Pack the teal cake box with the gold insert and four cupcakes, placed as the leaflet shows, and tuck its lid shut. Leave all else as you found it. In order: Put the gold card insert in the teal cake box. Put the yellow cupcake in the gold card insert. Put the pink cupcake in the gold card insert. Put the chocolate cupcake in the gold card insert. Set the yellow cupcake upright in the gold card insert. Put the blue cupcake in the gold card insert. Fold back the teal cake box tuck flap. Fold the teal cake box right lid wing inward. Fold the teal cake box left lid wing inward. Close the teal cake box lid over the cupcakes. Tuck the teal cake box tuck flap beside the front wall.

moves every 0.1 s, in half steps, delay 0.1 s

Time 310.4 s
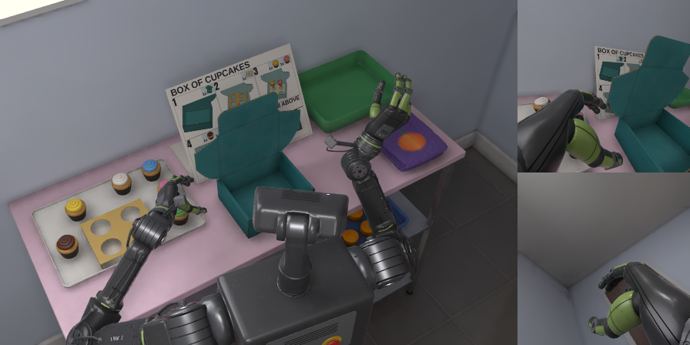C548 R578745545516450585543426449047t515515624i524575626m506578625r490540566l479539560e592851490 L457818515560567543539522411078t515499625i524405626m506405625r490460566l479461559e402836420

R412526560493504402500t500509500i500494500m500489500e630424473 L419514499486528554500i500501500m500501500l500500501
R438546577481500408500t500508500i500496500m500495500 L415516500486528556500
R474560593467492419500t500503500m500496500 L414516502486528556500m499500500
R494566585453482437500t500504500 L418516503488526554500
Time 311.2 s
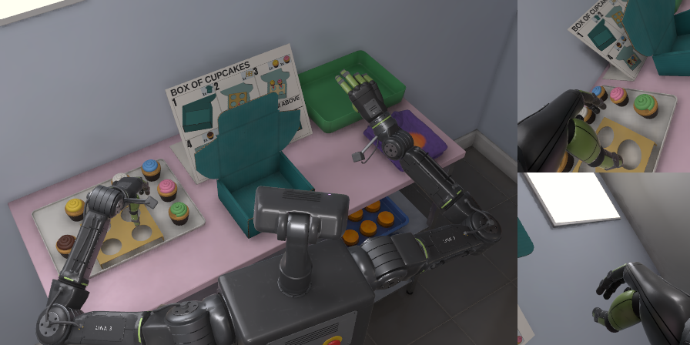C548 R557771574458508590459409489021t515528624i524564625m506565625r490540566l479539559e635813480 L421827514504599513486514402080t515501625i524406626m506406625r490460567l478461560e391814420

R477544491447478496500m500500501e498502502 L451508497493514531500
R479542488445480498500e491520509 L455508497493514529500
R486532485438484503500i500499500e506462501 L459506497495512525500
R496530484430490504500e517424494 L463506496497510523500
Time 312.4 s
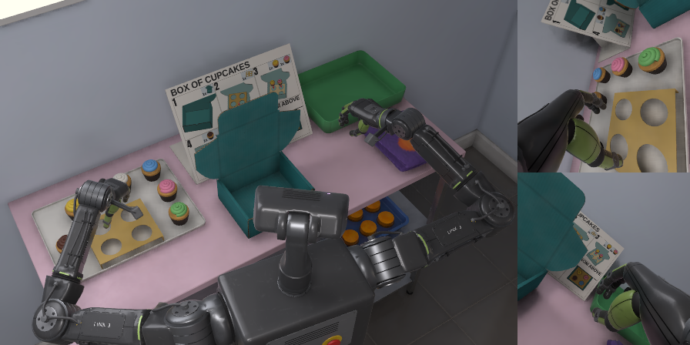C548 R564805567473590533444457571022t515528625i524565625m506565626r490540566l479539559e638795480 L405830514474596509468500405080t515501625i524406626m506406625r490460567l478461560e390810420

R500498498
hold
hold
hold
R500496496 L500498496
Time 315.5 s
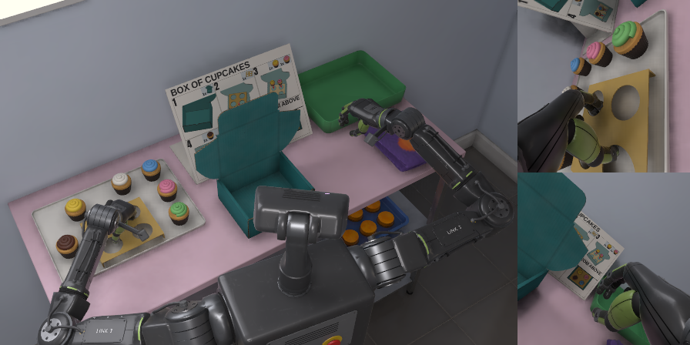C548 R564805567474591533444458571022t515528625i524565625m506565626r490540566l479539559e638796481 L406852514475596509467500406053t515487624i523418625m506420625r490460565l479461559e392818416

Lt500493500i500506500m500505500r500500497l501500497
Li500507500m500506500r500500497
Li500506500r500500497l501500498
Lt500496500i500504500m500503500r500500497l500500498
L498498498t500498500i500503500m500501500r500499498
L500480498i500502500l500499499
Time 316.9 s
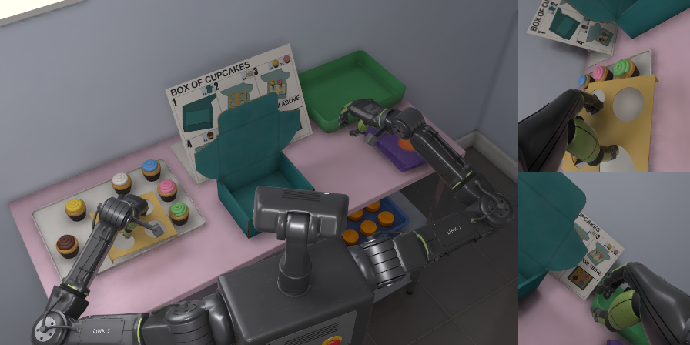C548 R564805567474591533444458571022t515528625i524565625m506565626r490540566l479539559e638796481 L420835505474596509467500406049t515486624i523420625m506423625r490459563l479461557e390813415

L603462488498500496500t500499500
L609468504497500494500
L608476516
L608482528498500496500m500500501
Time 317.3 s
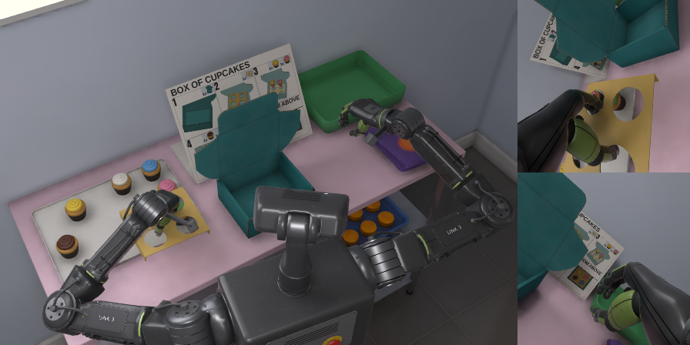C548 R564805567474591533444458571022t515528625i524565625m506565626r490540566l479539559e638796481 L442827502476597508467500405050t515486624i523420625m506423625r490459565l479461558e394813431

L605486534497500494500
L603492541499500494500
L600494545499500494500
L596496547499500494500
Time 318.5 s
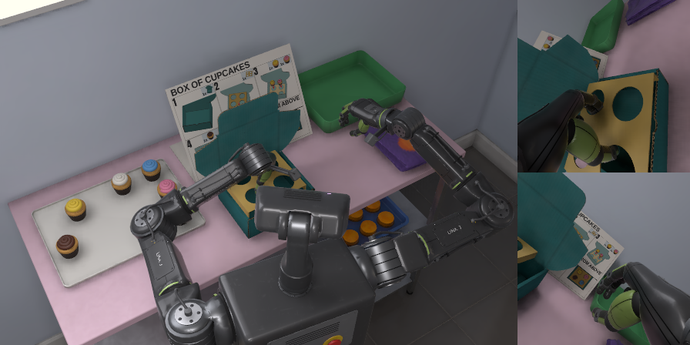C548 R564805567474591533444458571022t515528625i524565625m506565626r490540566l479539559e638796481 L505825535484599504468499405050t515487624i523420625m506423626r490459565l479461558e438801478

hold
L498498498502500498500
hold
hold
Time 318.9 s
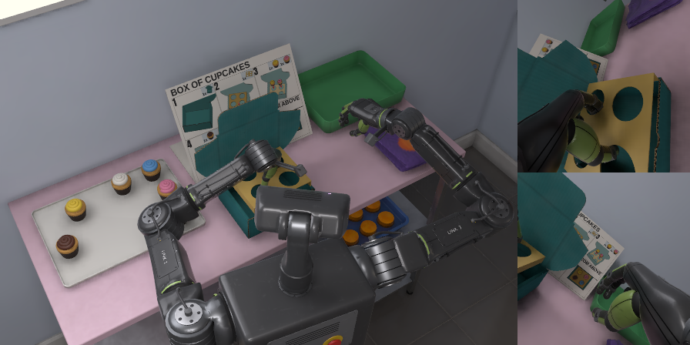C548 R564805567474591533444458571022t515528625i524565625m506565626r490540566l479539559e638796481 L507826537485599504468499405050t515487624i523420625m506423626r490459565l479461558e441801479

L500498496502500500500
L497508506
L491524523500502502500
L489544525
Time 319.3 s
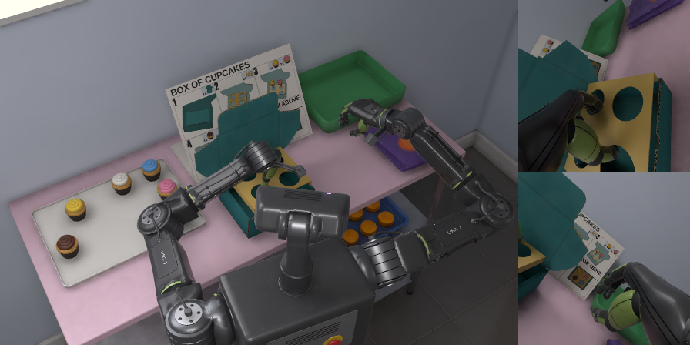C548 R564805567474591533444458571022t515528625i524565625m506565626r490540566l479539559e638796481 L507826538485599505468500405050t515487624i523420625m506423626r490459565l479461558e441802479

L493560513
L496572500
L498576498
L498570498
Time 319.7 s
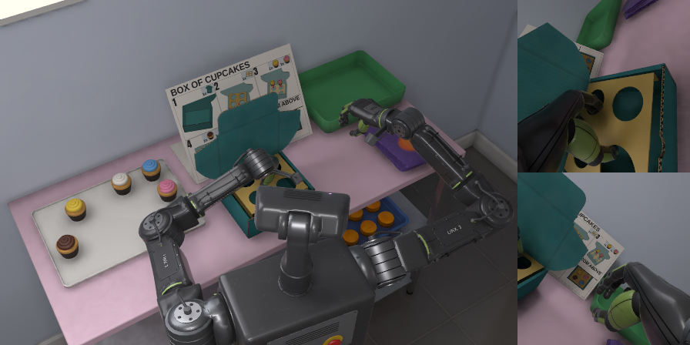C548 R564805567474591533444458571022t515528625i524565625m506565626r490540566l479539559e638796481 L506839542484599505467499405050t515487624i523420625m506423626r490459565l479461558e441809478

L498554498e497526490
L500534496e500512496
L500512496
hold
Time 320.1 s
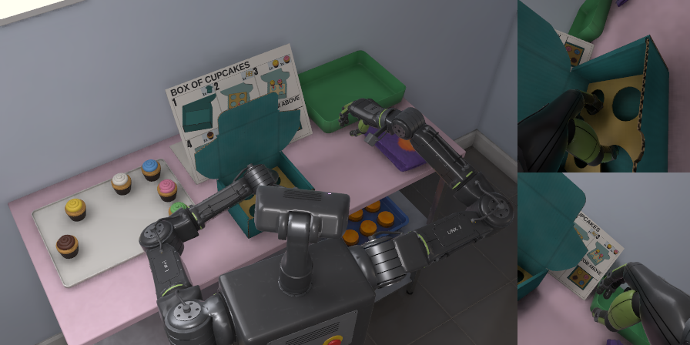C548 R564805567474591533444458571022t515528625i524565625m506565626r490540566l479539559e638796481 L506852542485599505467500405050t515487624i523420625m506423626r490459565l479461558e440815476

hold
Lt500499500
Lt500499500i500501500
Lt500501500i500499500m500499500
Lt500504500i500496500m500496500
Lt500506500i500494500m500494500
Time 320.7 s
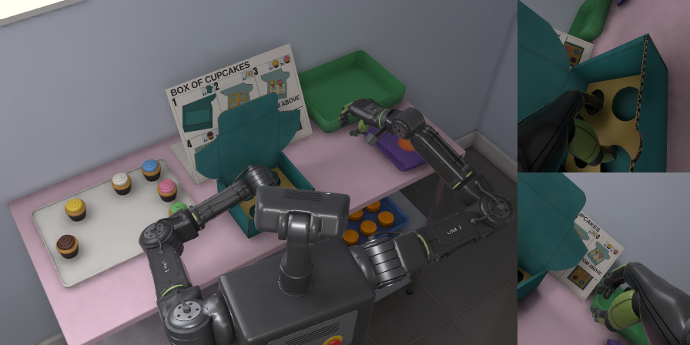C548 R564805567474591533444458571022t515528625i524565625m506565626r490540566l479539559e638796481 L506852542485599505468500405050t515487624i523420625m506423626r490459565l479461558e440815476

Lt500516500i500481500m500482500r500500501l500500501
Li500481500m500483500
Li501481498
Li501496499
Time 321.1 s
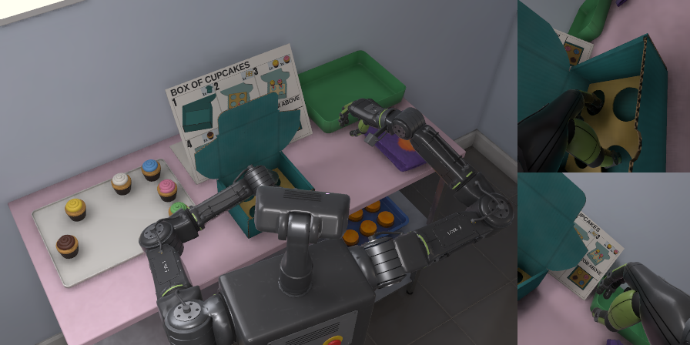C548 R564805567474591533444458571022t515528625i524565625m506565626r490540566l479539559e638796481 L506852542485599505468500405079t515500625i523404626m507407626r490459565l479461559e440815476

Li500503500
hold
hold
hold
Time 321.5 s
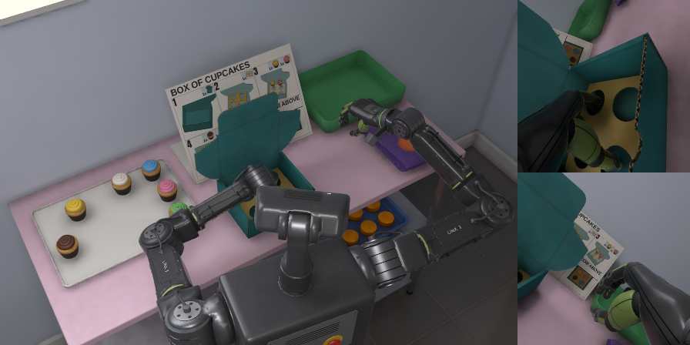C548 R564805567474591533444458571022t515528625i524565625m506565626r490540566l479539559e638796481 L506852542485599505468500405086t515504624i523402625m507403626r490459565l479461559e440815476

L498498498i500501500
L498492498
L500462498
L500430498
L500420496
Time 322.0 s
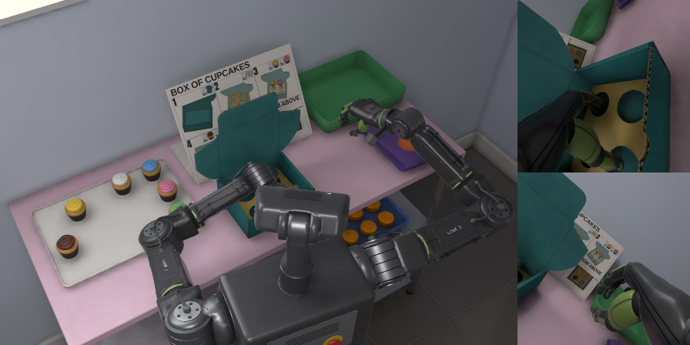C548 R564805567474591533444458571022t515528625i524565625m506565626r490540566l479539559e638796481 L506847542485599505468500405086t515504624i523403625m507403626r490459565l479461559e440813476

L493426493500502500500
L475436479
L454444463500500502500
L434442449502500504500e439474479
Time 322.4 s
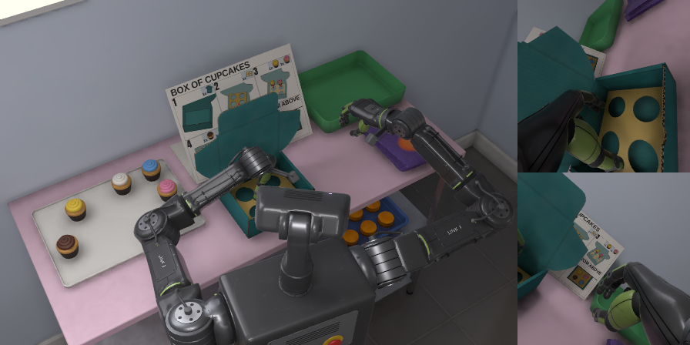C548 R564805567474591533444458571022t515528625i524565625m506565626r490540566l479539559e638796481 L502832539484599506467500406086t515504624i523403625m507403626r490459566l479461559e438806477

L421438441502502504500e428470470
L412440438500504504500
L405442440500504504500
L397454445503502506500
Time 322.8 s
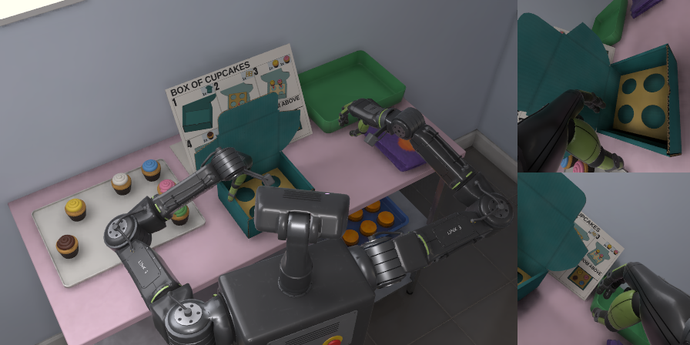C548 R564805567474591533444458571022t515528625i524565625m506565626r490540566l479539559e638797481 L484819527482598508465501406086t515504624i523403625m507403626r490459566l479461559e423801470

L390468450503502506500
L385486461501502506500
L380502471501504508500
L379518484503504508500
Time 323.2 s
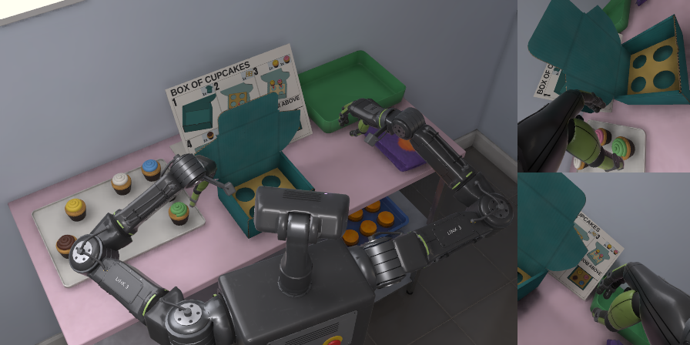C548 R564805567474591533444458571022t515528625i524565625m506565626r490540566l479539559e638797481 L460814518477597511463502407086t515504624i523403625m507403626r490459566l479461559e405800456

L380528493503502506500
L381534501503502506500e458512418
L382534507503504508500
L383534513503504508500
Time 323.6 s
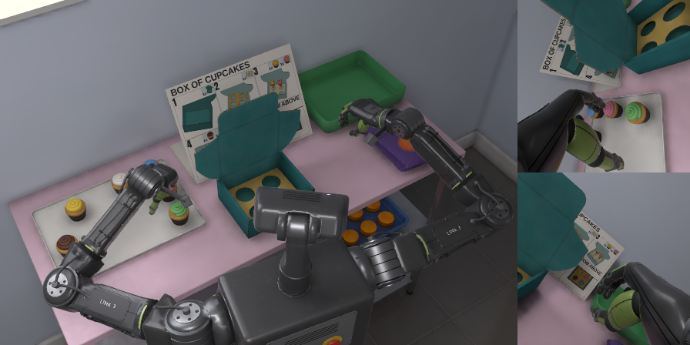C548 R564805567474591533444458571022t515528625i524565625m506565626r490540566l479539559e638797481 L434821517473595513461501408086t515504624i523403625m507403626r490459566l479461559e394803437

L383530517505502506500
L382526522505502506500
L382522524503502506500
L382518525503502506500
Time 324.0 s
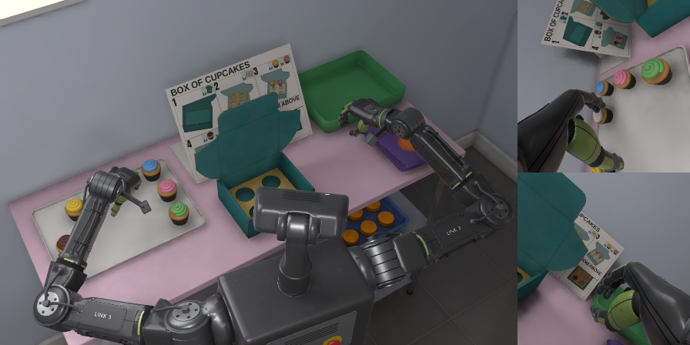C548 R564805567474591533444458571022t515528625i524565625m506565626r490540566l479539559e638797481 L407827522469594516458502409086t515504624i523403625m507403626r490459566l479461559e390805426

L382514527505502506500
L388512527505502506500
L396510526503502506500
L416508522
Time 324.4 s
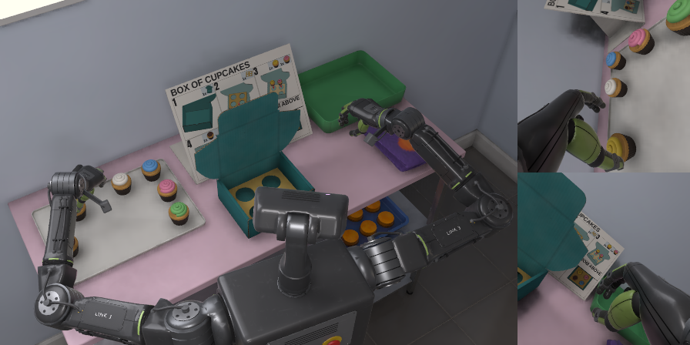C548 R564805567474591533444458571022t515528625i524565625m506565626r490540566l479539559e638797481 L382831529466592518457502410086t515504624i523403625m507403626r490459566l479461559e391806427

L439504515
L469500508
hold
hold
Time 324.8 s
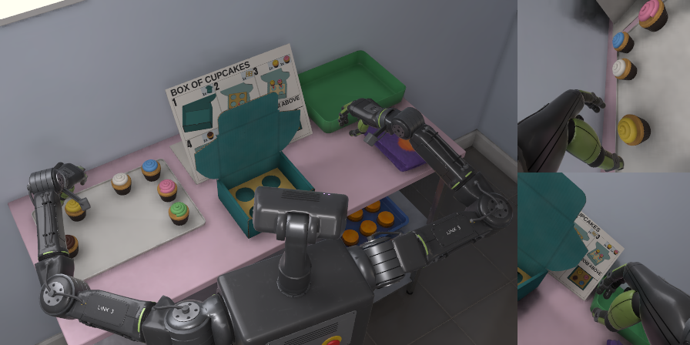C548 R564805567474591533444458571022t515528625i524565625m506565626r490540566l479539559e638797481 L370832532466592518457502410086t515504624i523403625m507403626r490459566l479461559e393805433

hold
L502532496t500495500i500506500m500504500
L503562494e498520486
L504566496m500504500
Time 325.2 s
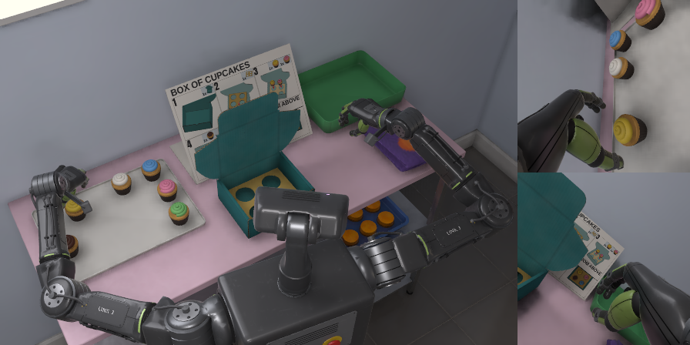C548 R564805567474591533444458571022t515528625i524565625m506565626r490540566l479539559e638797481 L371837532465592518457502410081t515501625i523406625m506405626r490459566l479461559e393807432

L502552498m500501500
L502530498t500494501i500504501m500503500r500500499l500500499
Lt500498500i500502500m500501499r500500501l500501500
Lt500494500i500503500m500503499r500500499l500500499
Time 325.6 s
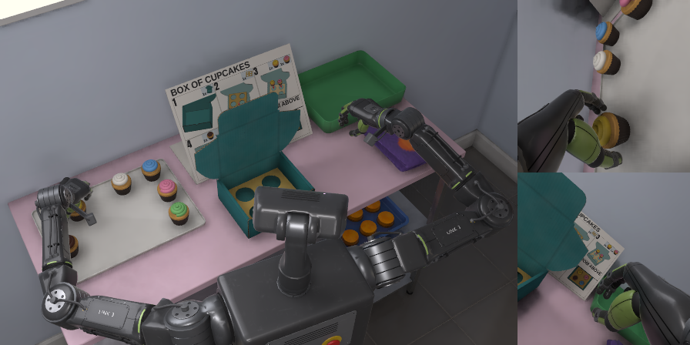C548 R564805567474591533444458571022t515528625i524565625m506565626r490540566l479539559e638796481 L371847532465592519457502410072t515497625i523410626m506408626r490459565l479461559e393811430

Lt500493500i500503500m500503500r500500497l500500497
Lt500497499i500505500m500506500r500500501l500500501
Lt500490499i500512500m500512500
Lm500512500
L500498498t500496500i500501500m500502500r499500500l501500500
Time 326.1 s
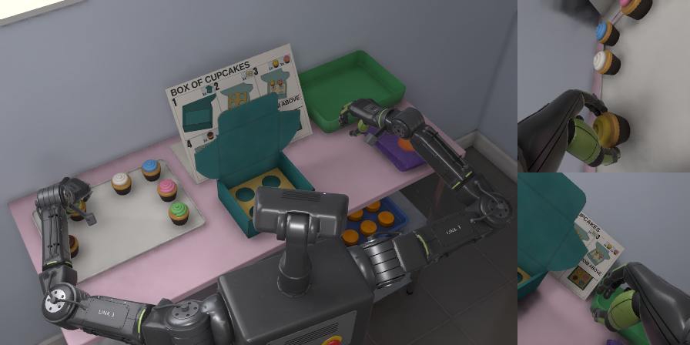C548 R564805567474591533444458571022t515528625i524565625m506565626r490540566l479539559e638796481 L371847532465592519457502410059t515490624i523417625m506415625r490460566l479461559e393811430

Li500499500m500497500r500500497l500499498
hold
Lt500496500i500503500m500501500r500500497l500500498
Ll500500498
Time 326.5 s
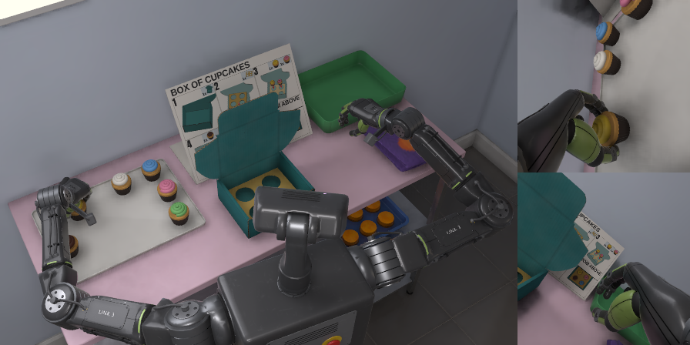C548 R564805567474591533444458571022t515528625i524565625m506565626r490540566l479539559e638796481 L371847532465592519457502410055t515488624i524418626m506417625r490460564l478460558e393811430

Lr500499498
L500494498
L500478498i500503500m500501500
L504460498
L523460491
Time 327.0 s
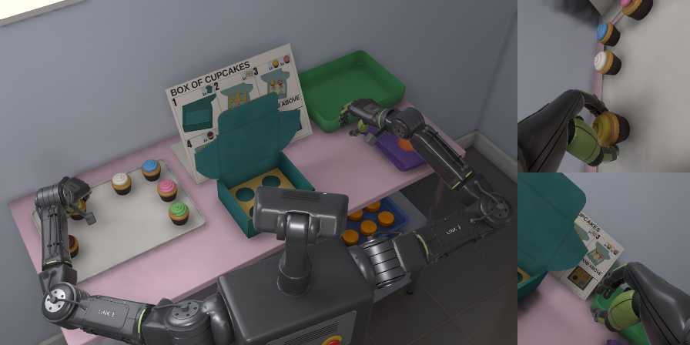C548 R564805567474591533444458571022t515528625i524565625m506565626r490540566l479539559e638796481 L371845532466592519457502410053t515487624i524419626m506418625r490459562l478460556e393810430

L545472485
L568478480500502500500
L588478476
L602478474
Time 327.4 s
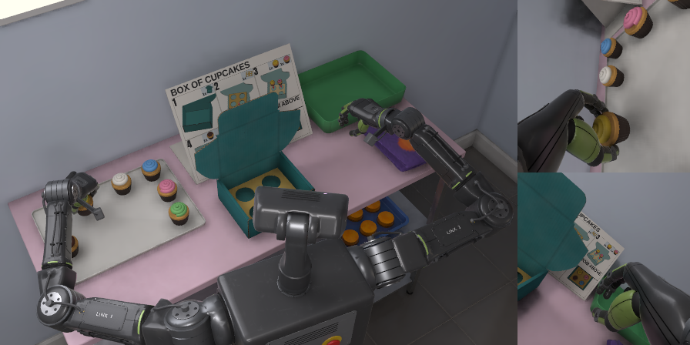C548 R564805567474591533444458571022t515528625i524565625m506565626r490540566l479539559e638796481 L380838529465592519456502410053t515487624i524419626m506419625r490459562l478460556e391808426

L606476476
L608474476
L606474478
L608472480498502500500e505492524
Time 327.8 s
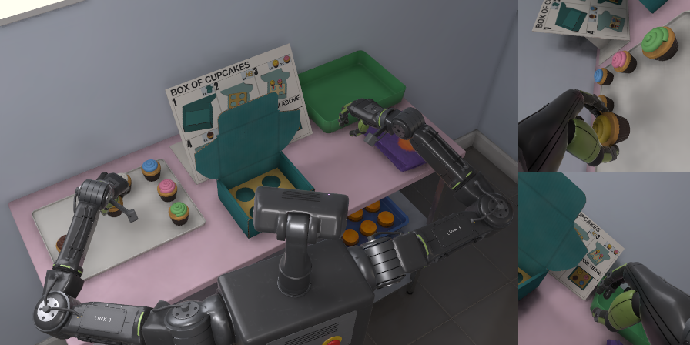C548 R564805567474591533444458571022t515528625i524565625m506565626r490540566l479539559e638796481 L404834524465592519456502410052t515487624i524419626m506419625r490459562l478460556e390808424

L609472482e508490535
L607470486500502498500t501496500i499503500m500501500
L606470490
L608468496
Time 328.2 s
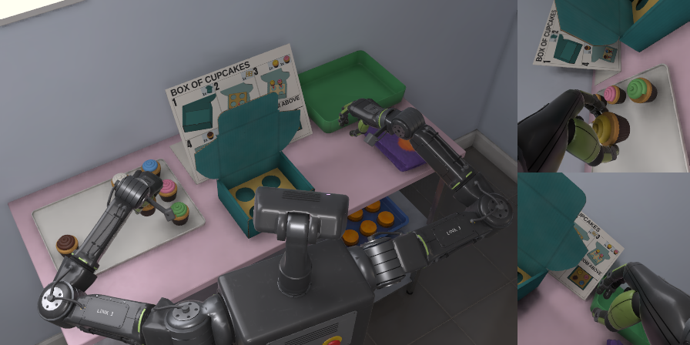C548 R564805567474591533444458571022t515528625i524565625m506565626r490540566l479539559e638797481 L427828520465592519455502411052t515487624i524420626m506419625r490459562l478460556e392807431

L609470500
L608470508500502500500
L606472516
L604478526
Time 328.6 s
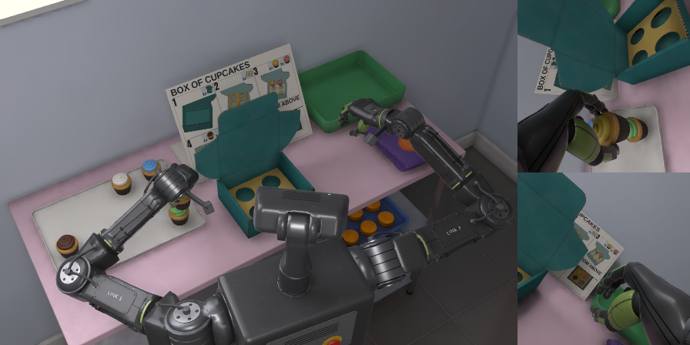C548 R564805567474591533444458571022t515528625i524565625m506565626r490540566l479539559e638797481 L452821521466592520454502411051t516486625i523420626m506419625r490459562l478460556e400805448

L601486537500502500500
L596494549
L589502558e578484564
L578512564
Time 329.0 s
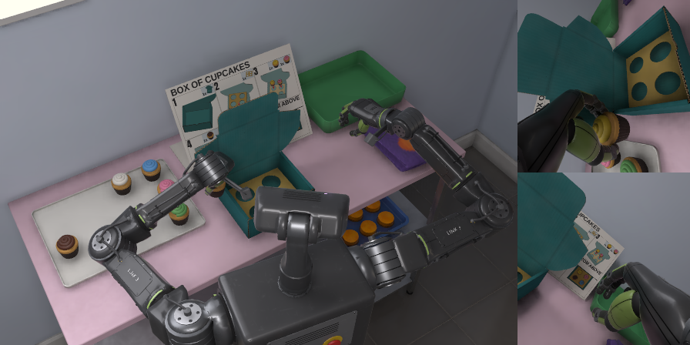C548 R564805567474591533444458571022t515528625i524565625m506565626r490540566l479539559e638797481 L474818529466592519454501411051t516486625i523420626m506419625r490459562l478460556e417802466

L566514563
L550514551
L534510536
L514506519
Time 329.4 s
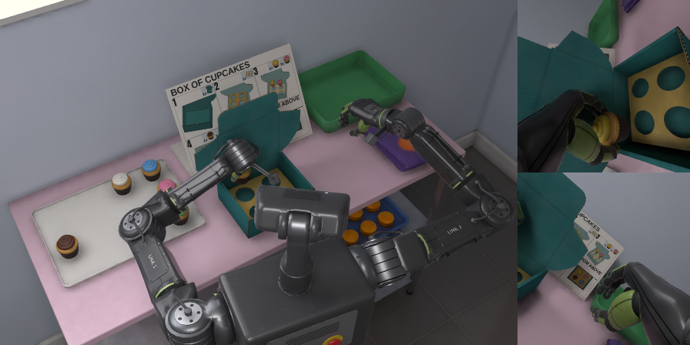C548 R564805567474591533444458571022t515528625i524565625m506565626r490540566l479539559e638796481 L490822543465592519454501411051t516486625i523420626m506419625r490459562l478460556e432801476

L500500504
L498498498
hold
L500504498t499497500m500501500
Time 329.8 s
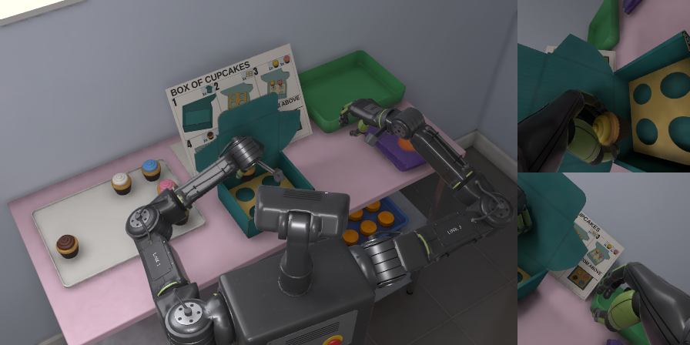C548 R564805567474591533444458571022t515528625i524565625m506565626r490540566l479539559e638796481 L492822546466592520454502411051t516486625i523420626m506419625r490459562l478460556e434801477

L500532500
L498564504
L496580502
L498582498
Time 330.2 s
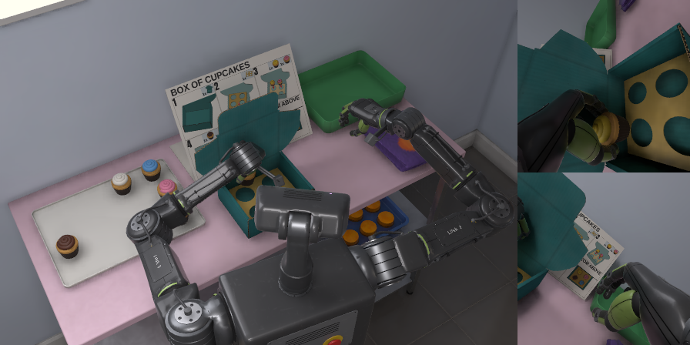C548 R564805567474591533444458571022t515528625i524565625m506565626r490540566l479539559e638796481 L492830546466592520453502412050t515486625i523420626m506420625r490459562l478460556e434805476

L500568498
L498548498e499520494
L498524496t500497500i500503500m500501500
hold
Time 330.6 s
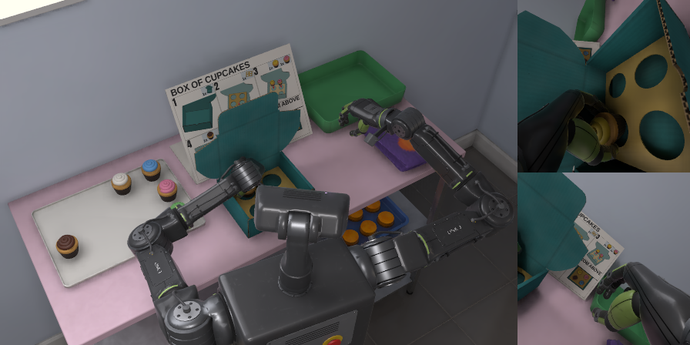C548 R564805567474591533444458571022t515528625i524565625m506565626r490540566l479539559e638796481 L492845546466592520453502412050t515486625i523420626m506420625r490459562l478460556e434813474

hold
hold
L498500498498500500500t500498500i500501500
Lt500499500i500499500
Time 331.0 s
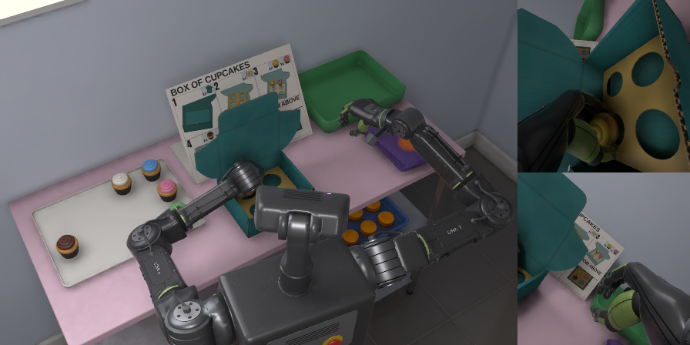C548 R564805567474591533444458571022t515528625i524565625m506565626r490540566l479539559e638796481 L492846546466592520453502412050t515486625i523421626m506421625r490459562l478460556e433813473

Lt500502500i500497500m500497500
L500500498t500504500i500495500m500495500
Lt500507500i500493500m500493500r500500501l500500501
Li501493500r500500502l500500502
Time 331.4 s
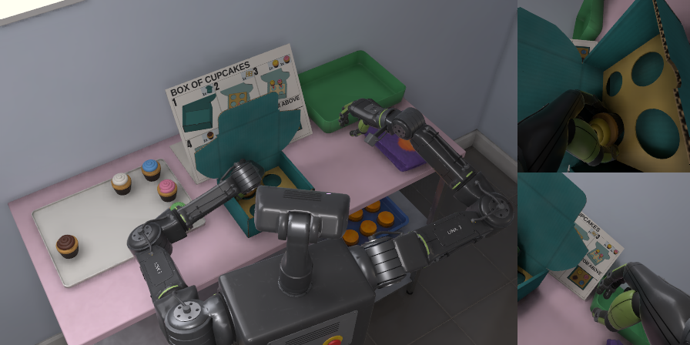C548 R564805567474591533444458571022t515528625i524565625m506565626r490540566l479539559e638796481 L492846546466592519453501412054t515488625i523419626m506418625r490459562l478460556e434813473

Lt500503500i501493500r500501503l501501502
Li501495499r500501503l500500502
hold
Li501498499l500500501
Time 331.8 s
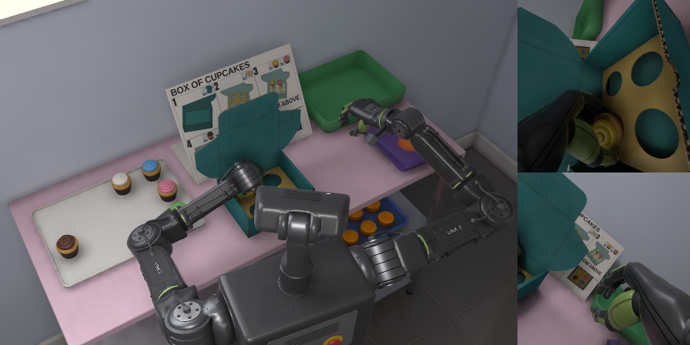C548 R564805567474591533444458571022t515528625i524565625m506565626r490540566l479539559e638796481 L492846546466592519453501412065t515493625i523412626m506414625r490460564l479461558e434813473

L498478498r500500501
L498446498i501500500
L497422492i500502501
L494416483502500498500i499503501
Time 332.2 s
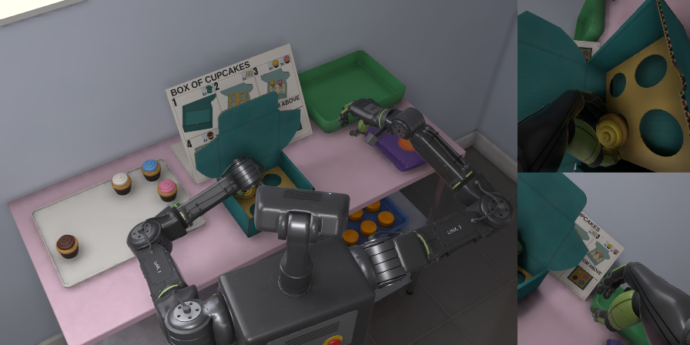C548 R564805567474591533444458571022t515528625i524565625m506565626r490540566l479539559e638796481 L492841546466592519453501412066t515493625i524411625m506414625r490460566l478461559e434811474

L482420466502498496500
L465424442500498496500
L445436424500498496500
L426450418501496494500e420486453
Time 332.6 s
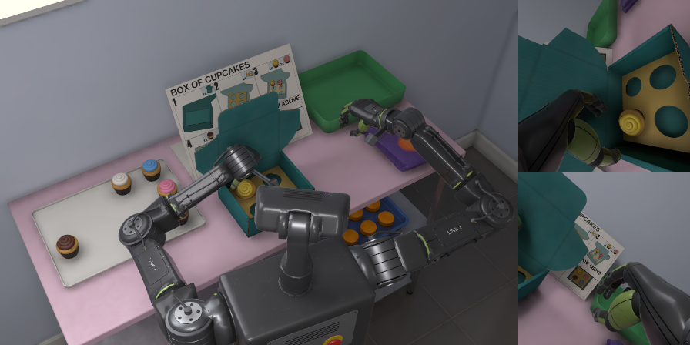C548 R564805567474591533444458571022t515528625i524565625m506565626r490540566l479539559e638796481 L488824539468593520454503411064t515493625i523413626m506414625r490460566l478461559e428804473

L411466424501496492500
L398478433499496492500
L392492450499496492500
L388504468501496494500
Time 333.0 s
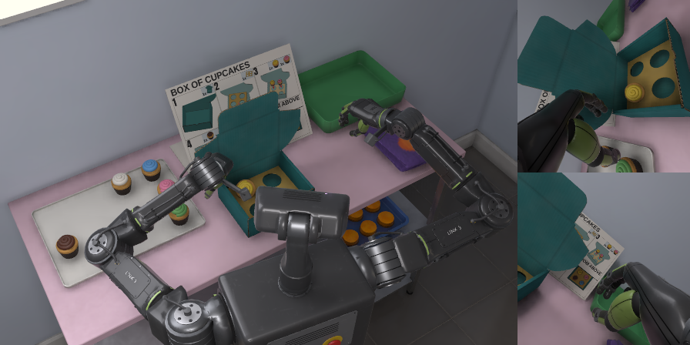C548 R564805567474591533444458571022t515528625i524565625m506565626r490540566l479539559e638797481 L469816523472594520457507410064t515493625i523413626m506414625r490460566l478461559e410803460

L397516494501496494500
L412522520499496494500
L427530551499498494500
L442536577502498496500
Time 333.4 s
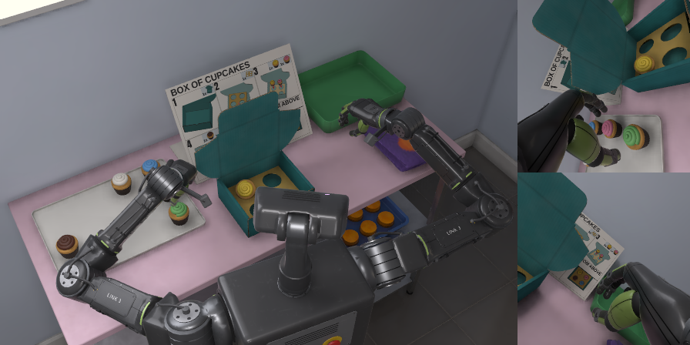C548 R564805567474591533444458571022t515528625i524565625m506565626r490540566l479539559e638797481 L447819522477595520459509409064t515493625i523413626m506414625r490460566l478461559e398807444

L456540592502496496500
L467540598502498496500
L478534587502498498500
L486526568
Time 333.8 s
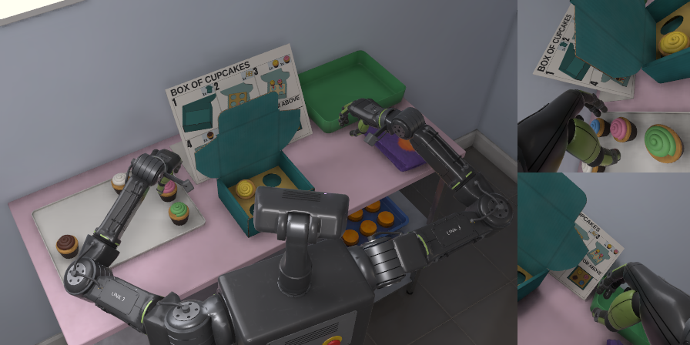C548 R564805567474591533444458571022t515528625i524565625m506565626r490540566l479539559e638797481 L437828542480596519461511408064t515493625i523414626m506414625r490460566l478461559e403811449

L493514541504500500500
L498504514
hold
hold
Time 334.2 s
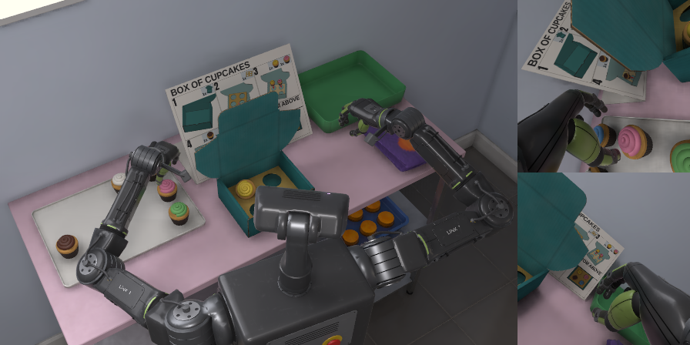C548 R564805567474591533444458571022t515528625i524565625m506565626r490540566l479539559e638796481 L435832552481596520462512408064t515493625i523414626m506414625r490460566l478461559e407812454

hold
L496524486500498500500t500504500i500496500m500496500
L493552475e485520472
L494564479m500496500e491528475
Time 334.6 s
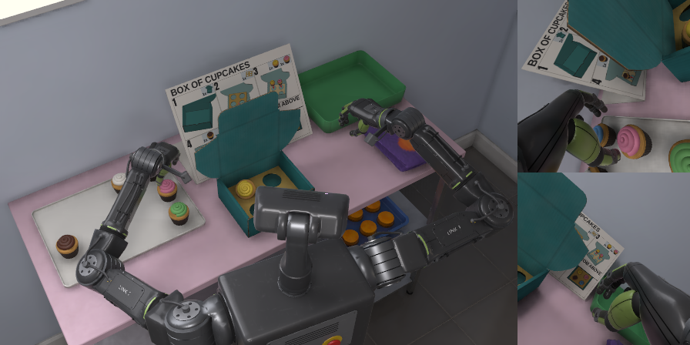C548 R564805567474591533444458571022t515528625i524565625m506565626r490540566l479539559e638796481 L435834551480596520462512408066t515494625i523413626m506413625r490460566l478461559e407813453

L497560490e500528486
L500538498500500502500
hold
hold
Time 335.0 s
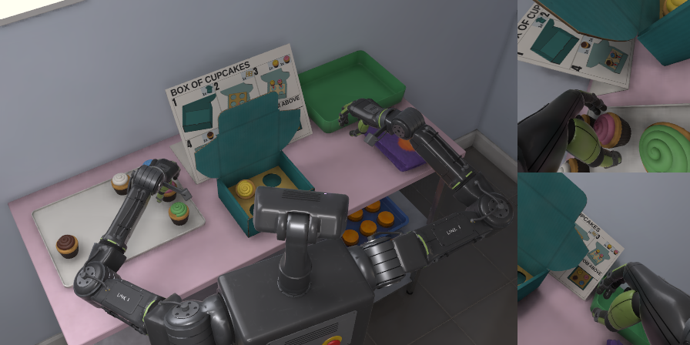C548 R564805567474591533444458571022t515528625i524565625m506565626r490540566l479539559e638796481 L434847549480596520463512408072t515497625i523410626m506409625r490460566l478461559e405818449

hold
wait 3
L498498498
hold
hold
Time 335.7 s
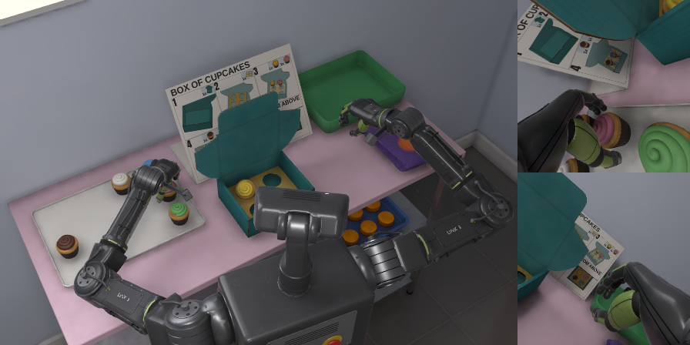C548 R564805567474591533444458571022t515528625i524565625m506565626r490540566l479539559e638796481 L434847549480596520463512408072t515497625i523410626m506409625r490460566l478461559e406818449

Lt500496500i500504500m500506500
Lt500490500i500510500m500512500
Li500510500m500512500
Lt500491500i500510500m500505500
Lt500493500i500504500m500505500
